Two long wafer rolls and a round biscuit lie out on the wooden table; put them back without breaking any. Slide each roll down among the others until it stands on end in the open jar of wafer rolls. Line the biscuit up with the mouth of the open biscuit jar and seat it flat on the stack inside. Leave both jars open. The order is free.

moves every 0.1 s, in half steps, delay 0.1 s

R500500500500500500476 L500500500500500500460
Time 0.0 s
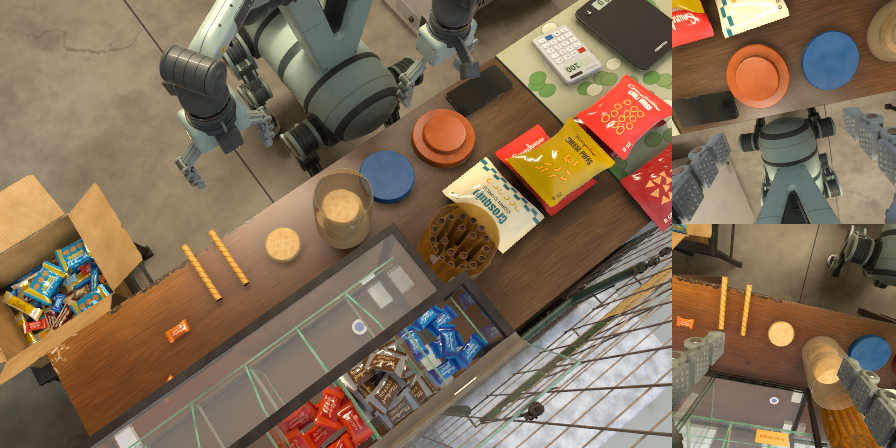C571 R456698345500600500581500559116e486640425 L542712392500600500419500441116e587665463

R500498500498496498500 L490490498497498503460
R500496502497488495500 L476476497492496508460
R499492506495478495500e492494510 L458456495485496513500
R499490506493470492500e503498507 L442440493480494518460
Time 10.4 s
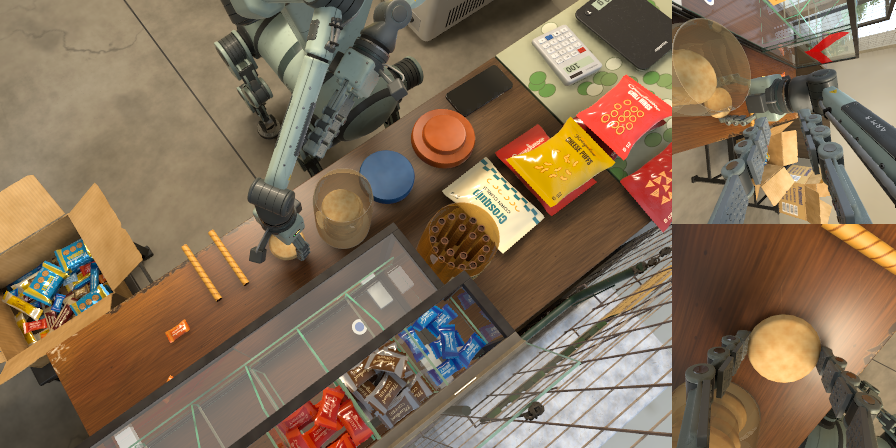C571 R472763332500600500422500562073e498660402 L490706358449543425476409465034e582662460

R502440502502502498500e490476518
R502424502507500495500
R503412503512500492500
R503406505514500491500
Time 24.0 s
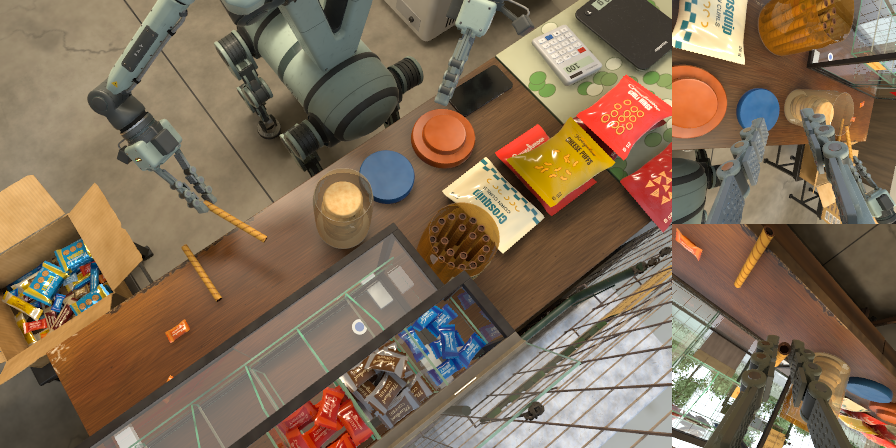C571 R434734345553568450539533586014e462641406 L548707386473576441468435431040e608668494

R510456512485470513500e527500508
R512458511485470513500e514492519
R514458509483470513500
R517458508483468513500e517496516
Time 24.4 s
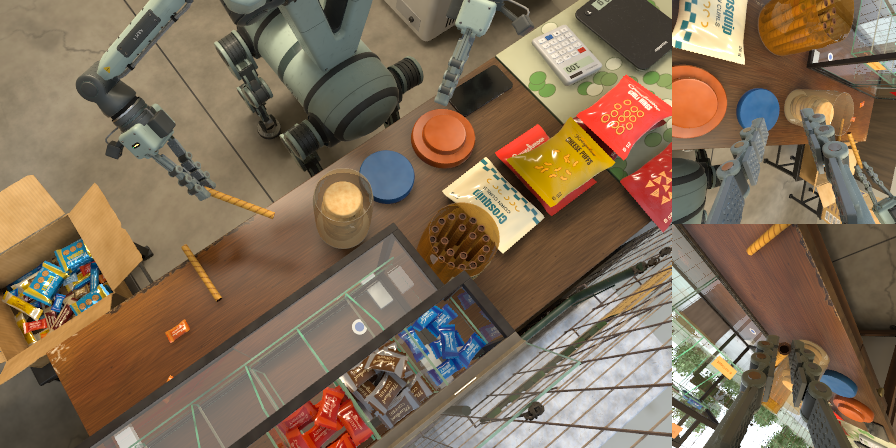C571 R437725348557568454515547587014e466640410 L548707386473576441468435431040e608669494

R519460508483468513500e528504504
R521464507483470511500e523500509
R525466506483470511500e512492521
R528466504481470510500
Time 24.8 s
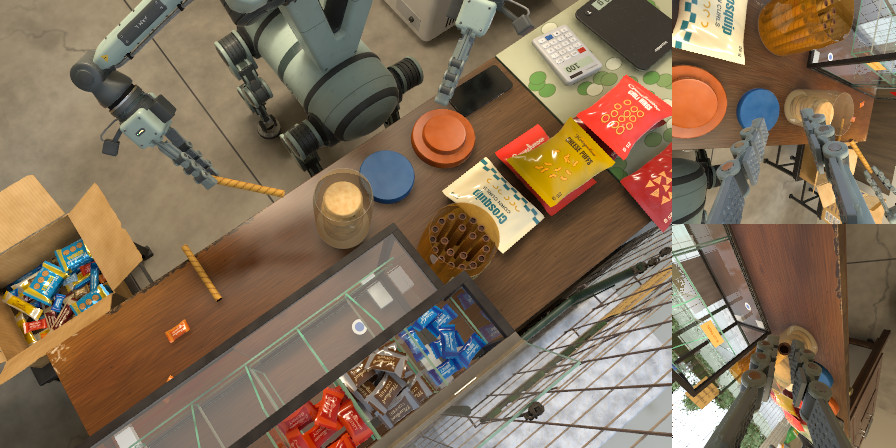C571 R441716349561568459489558581014e471639413 L548707386473576441468435431040e608668494

R528466502481470510500
R528468502481470510500
R533470501479470510500
R537470500479470510500
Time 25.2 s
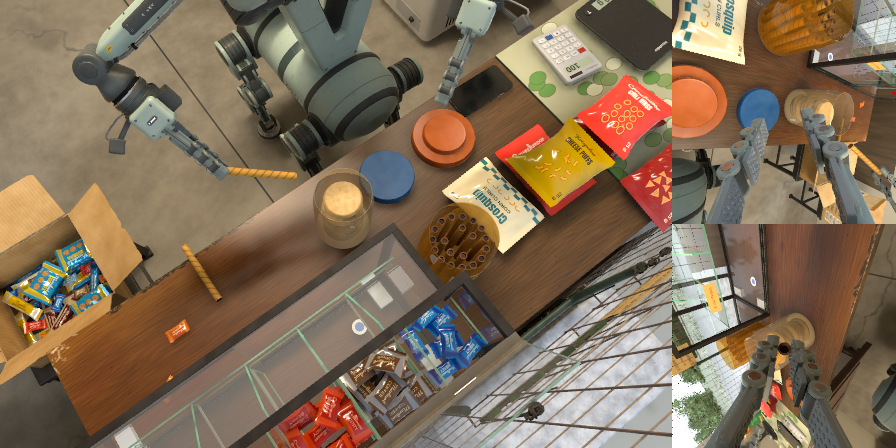C571 R448709350564568464467567566014e473638418 L548707386473576441468435431040e608668494

R537472498479470510500
R539474498480470508500
R540476496480472508500
R542476495480472508500
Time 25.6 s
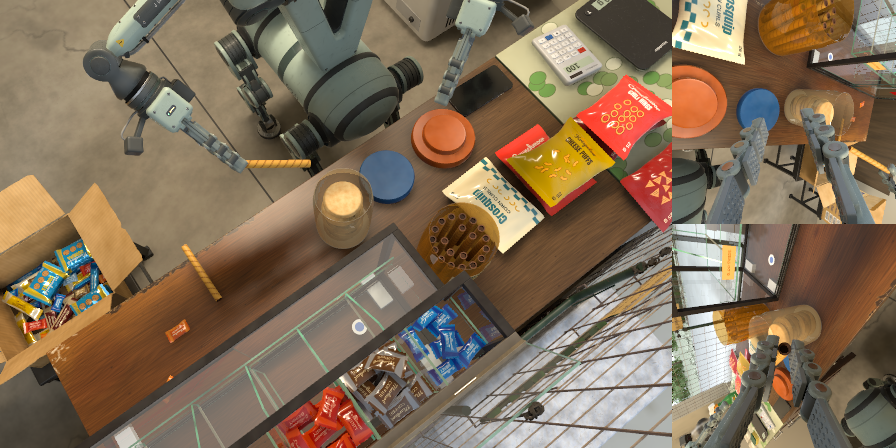C571 R457703349567567468449573546014e476637423 L548707386473576441468435431040e608668494

R546476494480470508500
R546478494480470508500
R546480494478470507500
R546480494478470507500e528510502
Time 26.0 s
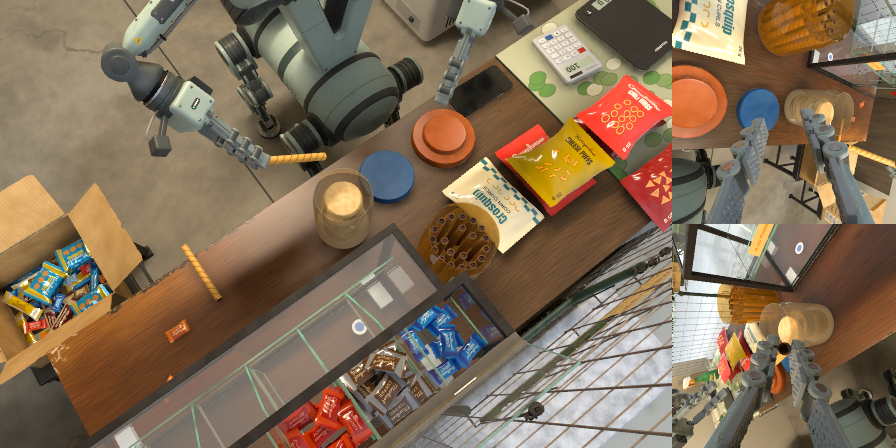C571 R467698348569567473436574521014e479637426 L548707386473576441468435431040e608668494

R546478494480472508500e531512499
R549480492480472506500e520508504
R548480494478470505500
R546480494478470507500e520508502
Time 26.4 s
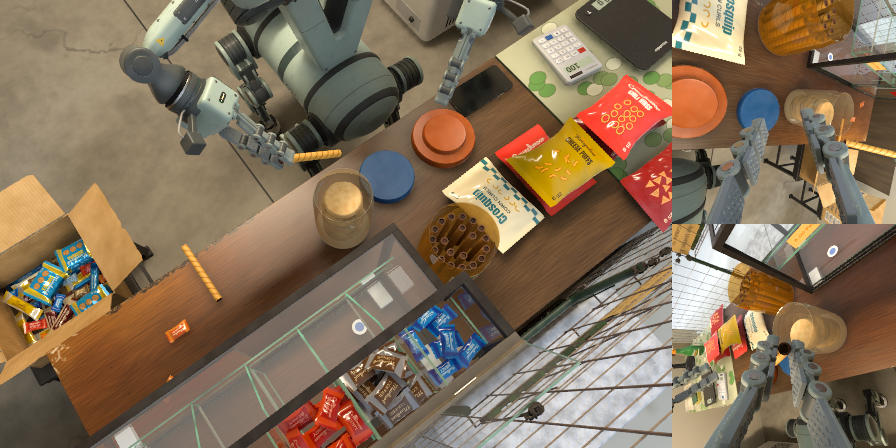C571 R478694346571567478430571494014e485639427 L548707386473576441468435431040e608669494

R547478492478470507500e522508501
R547480492480472508500
R544480493478472507500
R544480493478472507500e518510500
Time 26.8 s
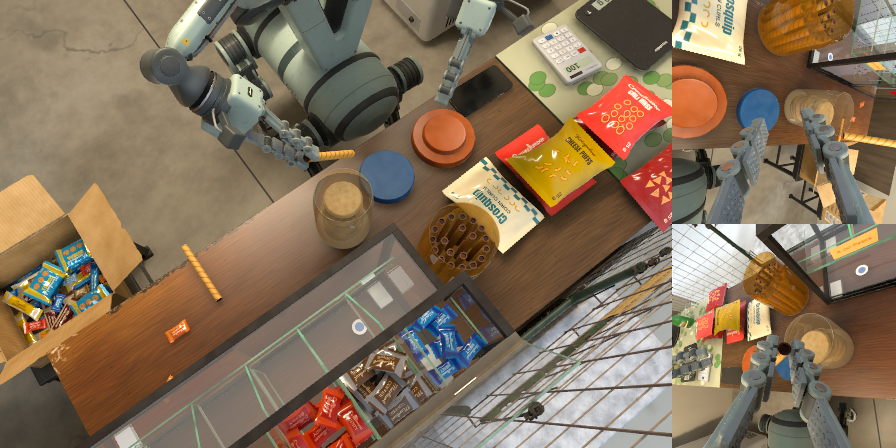C571 R488689345571569483430563467014e489641428 L548707385473576441468435431040e608668494

R545482491478472507500e521512498
R543486489476472507500
R543484489476472507500
R541484489476474507500
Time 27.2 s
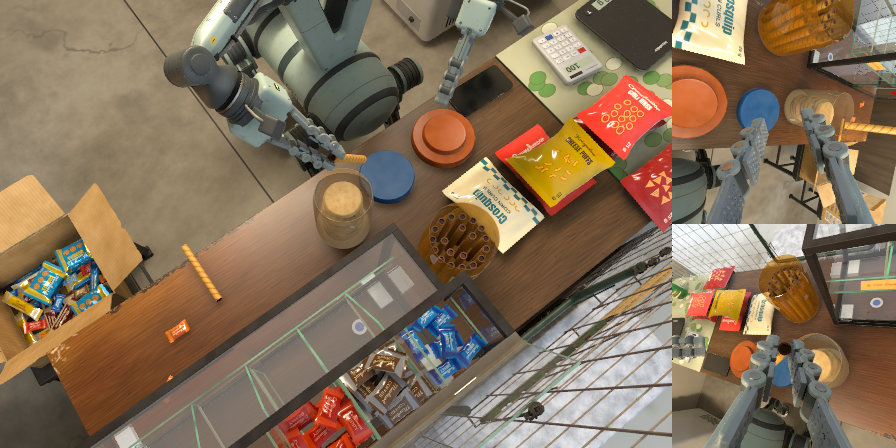C571 R498685343570570486437551442014e493643428 L548707386473576441468435431040e608668494

R539486488474476507500
R537488488474476507500
R537490488472476506500
R536492485472476506500e518512500
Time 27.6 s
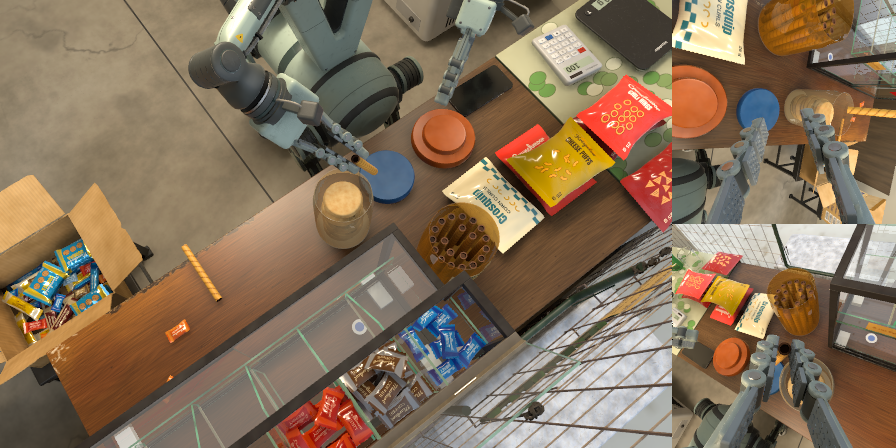C571 R506683340568571485448534422014e495644428 L548707386473576441468435431040e608668494

R534492483472478506500e521514498
R534492483470478506500
R534494485470478506500
R532494484472480506500
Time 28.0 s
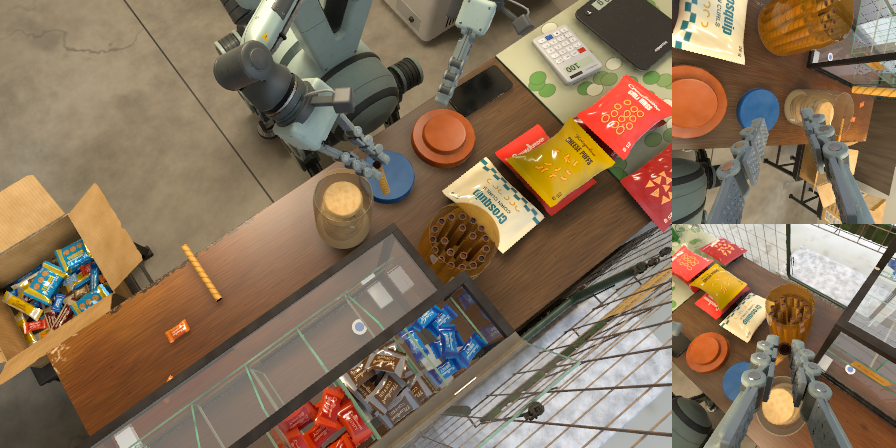C571 R514681336568571481461513409014e499646428 L548707386473576441468435431040e608668494

R525494487478484505500
R518494492483488502500
R510496494489492502500
R504500499
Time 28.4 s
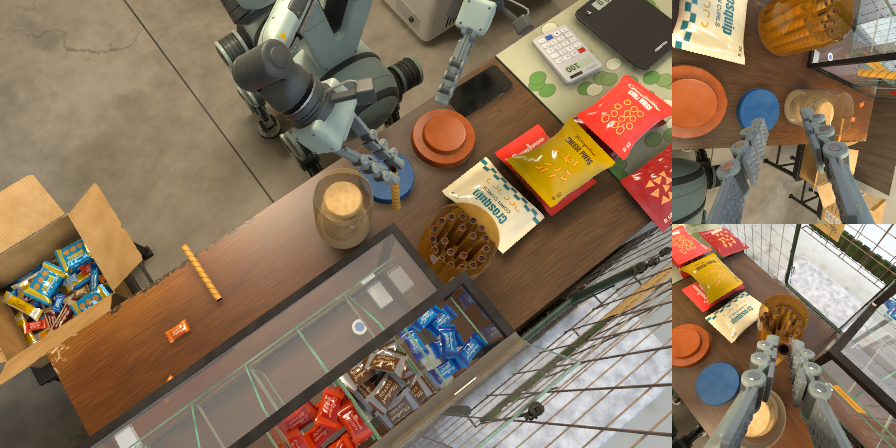C571 R518680334567571478470499404014e500647429 L548707386473576441468435431040e608668494

hold
hold
hold
R523500491502504500500
R549500482503508503500
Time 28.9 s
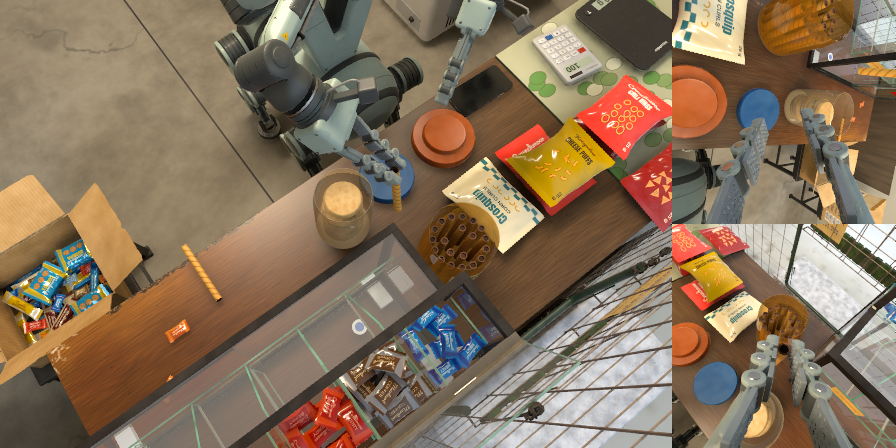C571 R519680334567571478470499405014e501648428 L548707386473576441468435431040e608668494

R575502474503510505500e511508496
R592502465503514507500e501504494
R598500462503514507500e505510485
R602500463503514507500e518524473
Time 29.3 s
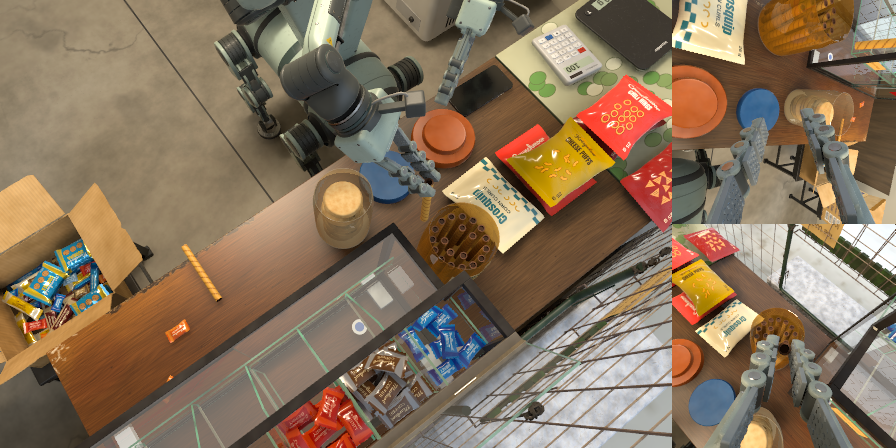C571 R536680328562574475462500407014e503650426 L548707386473576441468435431040e608668494

R600504465503516505500
R591512467501514504500
R556530477500508502500e510518482
R523548491e497496503
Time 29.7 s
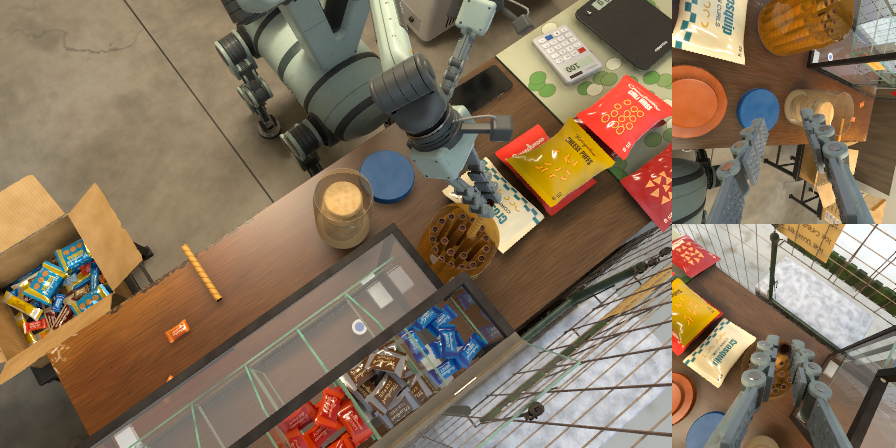C571 R557683320555578471454500411014e507657419 L548707385473576441468435431040e608668494

R502550498e495490513
R500548500e499494512
R500546500e500496508
R500544502e501498506
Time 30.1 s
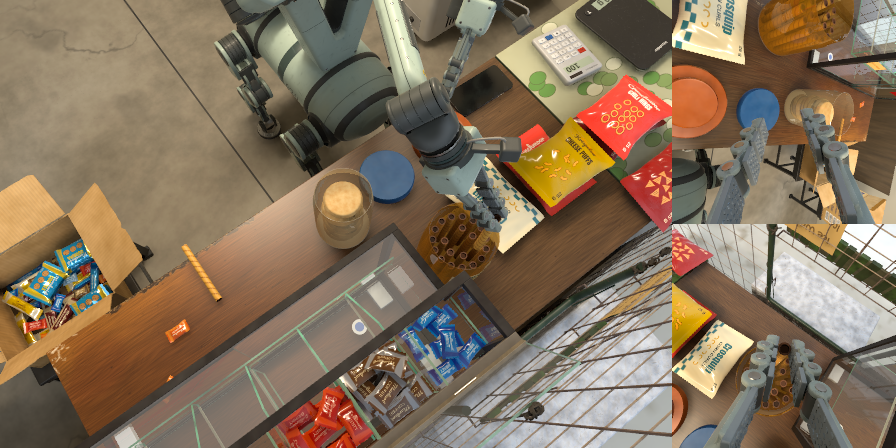C571 R558694320556577470453500412014e507655421 L548707385473576441468435431040e608668494

R500554502e501500504
R500568500e498498502
R500578500e502502498
R500580500e507508495
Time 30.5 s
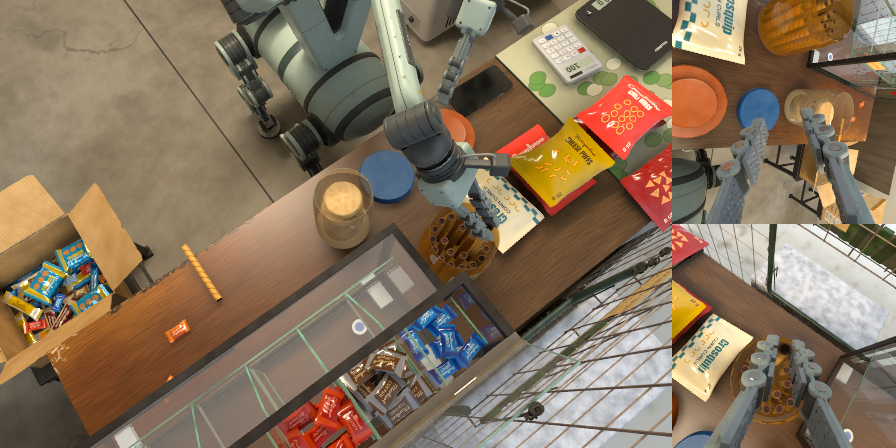C571 R558707320556577470453500412014e507655421 L548707386473576441468435431040e608668494

R500574500e502506492
R500564500e500506492
R500546502e505508495
R500532502
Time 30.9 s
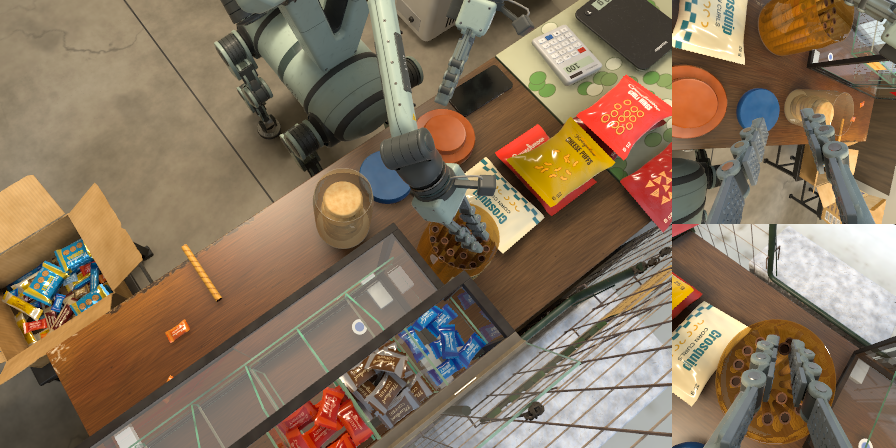C571 R558722320556577470453500412014e508657420 L548707385473576441468435431040e608669494

R500520500
R500510500500502500506
R500502500
hold
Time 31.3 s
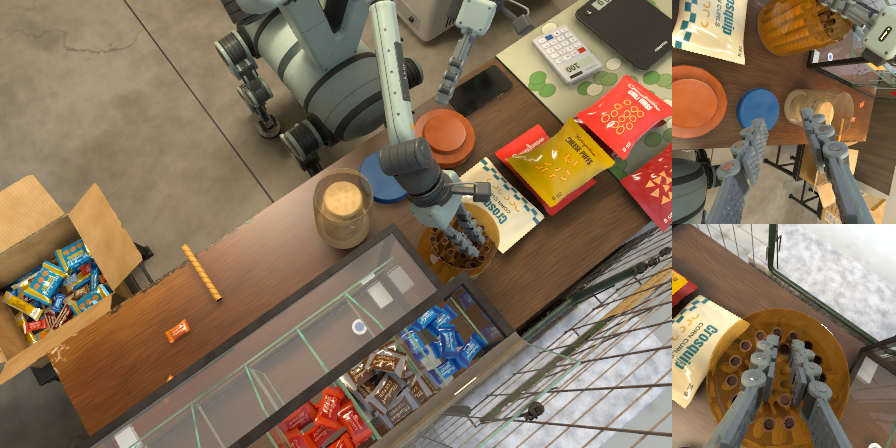C571 R558726320556577470452500412014e508658419 L548707385473576441468435431040e608668494

hold
hold
hold
R500496500
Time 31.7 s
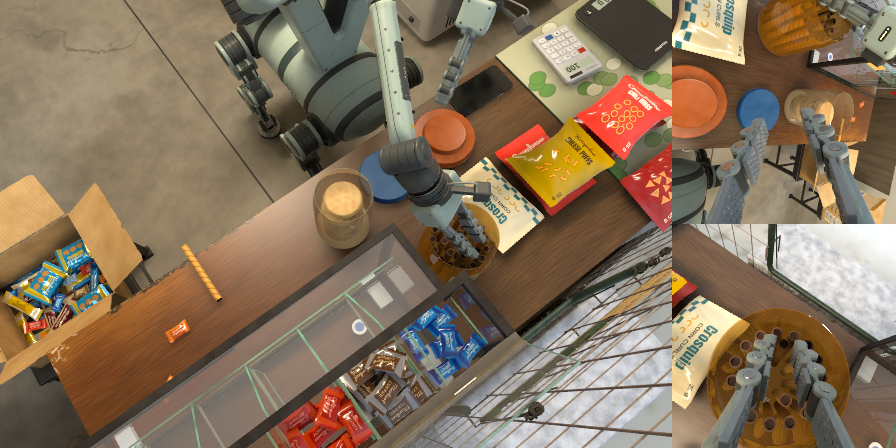C571 R558726320556577470452500412020e508658420 L548707386473576441468435431040e608668494

R498476502
R493452503
R484432507502500500500
R475424513507502497510
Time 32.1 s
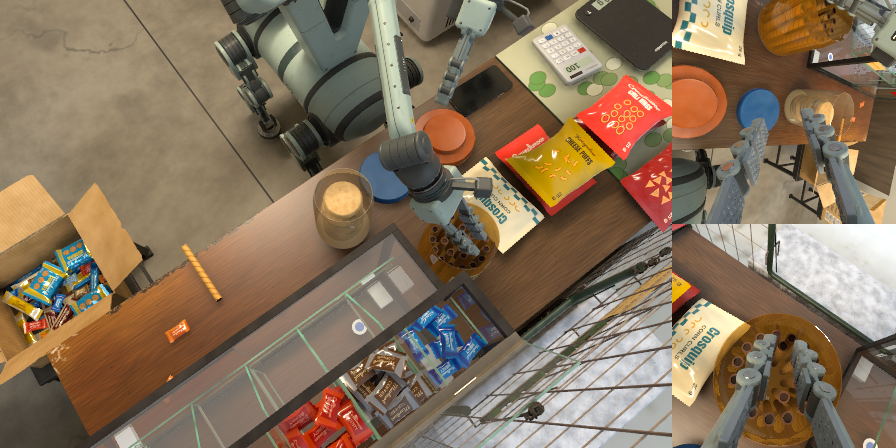C571 R557719321556577470452500412020e507655422 L548707386473576441468435431040e608668494

R448432521518506494500
R424444530526510491500
R408452535531512490500
R407456539533512489500
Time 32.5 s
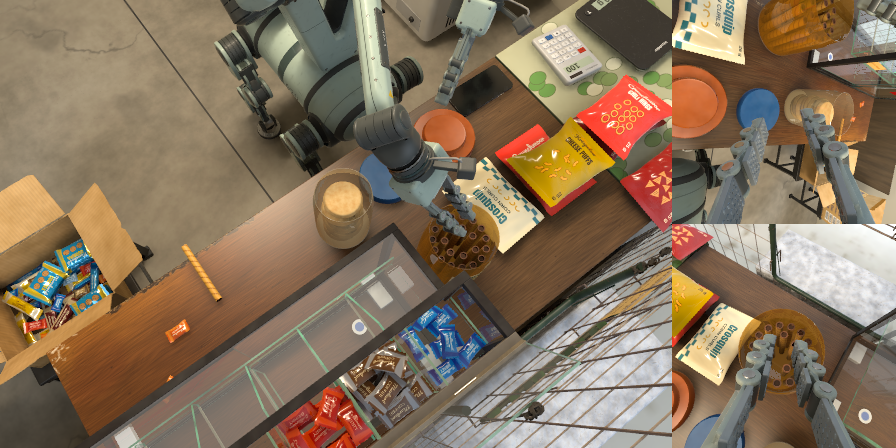C571 R544704326558578478448515416028e498648424 L548707385473576441468435431040e608669494

R406462537533514489500e455472500
R404466534533514489500e467480499
R407474531533518491500e466480499
R410482527531522490500e474486496
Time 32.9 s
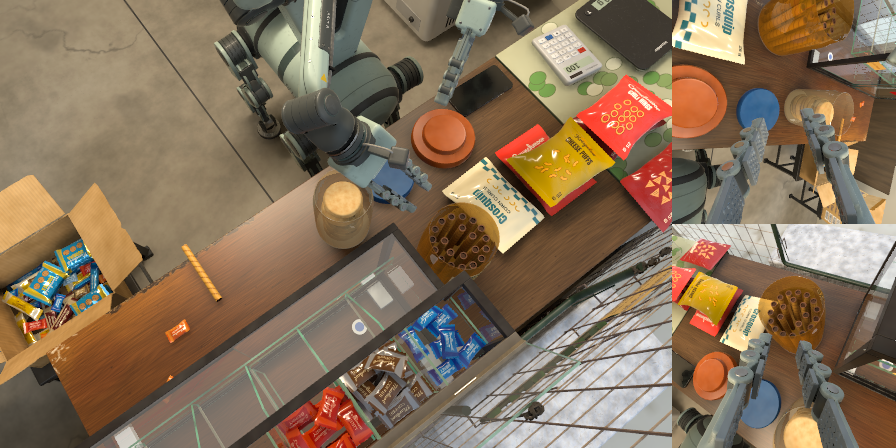C571 R524696334563577490441539429030e490642425 L548707385473576441468435431040e608668494

R413492522529524490500e487496495
R418502517526526491500
R421510513526528493500
R424512512524528493500
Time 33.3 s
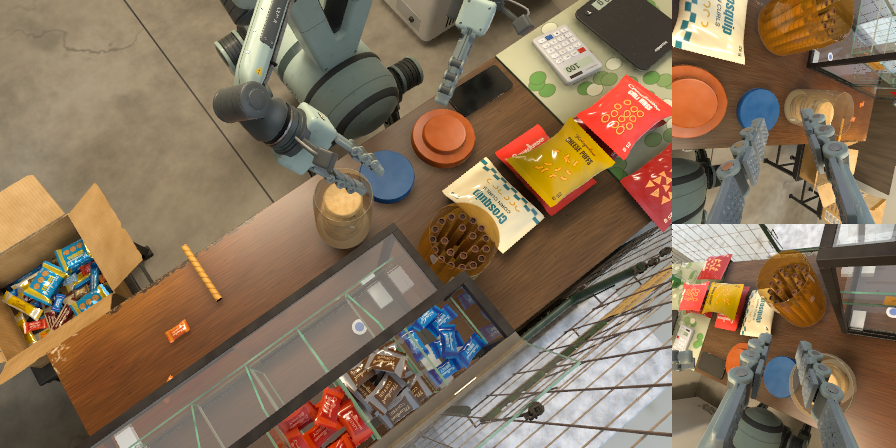C571 R505695339567574493433556451030e485640425 L548707385473576441468435431040e608669494

R426516510522530495500
R428518509522530495500
R429518507522530495500
R429518507522530495500
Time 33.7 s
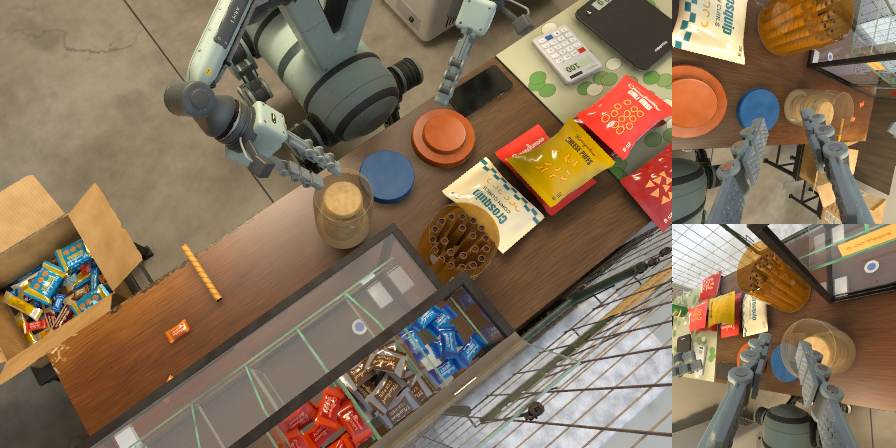C571 R489698341569571489428566477030e480638423 L548707386473576441468435431040e608669494

R429520507521532496500
R429520507519532496500
R429518507520530494500
R429518507522530495500e470494487
